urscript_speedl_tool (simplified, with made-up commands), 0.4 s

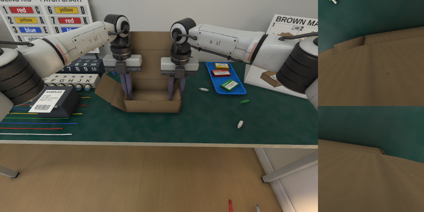R 71 415 429, -1 100 -2, 100 1 -1, 29. L -129 407 421, 0 99 -16, 100 0 -2, 2. Base. Head -3 49. Camera 1241, 0 75 66, 100 0 0

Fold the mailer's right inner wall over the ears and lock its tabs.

right: speedl(in_tool([-0.002, 0.017, -0.005, -0.02, 0.01, -0.01]), a=5)
right: rq_move(230)
left: speedl(in_tool([0.000, 0.000, 0.000, 0.00, 0.00, 0.00]), a=5)
left: rq_move(255)
set_base([0.000, 0.000, 0.000])
set_head([0.00, 0.00])
